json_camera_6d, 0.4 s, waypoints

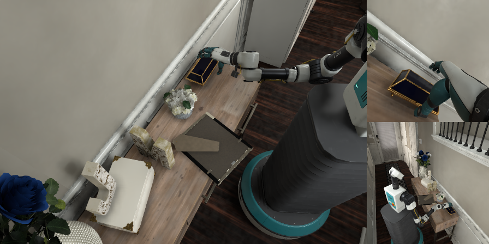R 128 -289 1232, -43 22 87, -76 -61 -22, 96, tips 15 -19 119, 21 113 120, 4 114 121, -12 114 118, -28 110 98. Base. Camera 1798, -6 -51 -86
{"arm": {"position": [0.128, -0.289, 1.232], "rotation": [-0.483, 0.763, -0.430, -0.761, -0.608, -0.224], "gripper": 0.096, "thumb": [0.015, -0.019, 0.119], "index": [0.021, 0.113, 0.120], "middle": [0.004, 0.114, 0.121], "ring": [-0.012, 0.114, 0.118], "little": [-0.028, 0.110, 0.098]}, "base": [0.000, 0.000, 0.000]}

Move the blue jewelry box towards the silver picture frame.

{"arm": {"position": [0.100, -0.275, 1.288], "rotation": [-0.483, 0.762, -0.431, -0.761, -0.609, -0.223], "gripper": 0.096, "thumb": [0.015, -0.019, 0.119], "index": [0.021, 0.112, 0.120], "middle": [0.004, 0.113, 0.121], "ring": [-0.012, 0.114, 0.118], "little": [-0.029, 0.111, 0.098]}, "base": [0.000, 0.000, 0.000]}
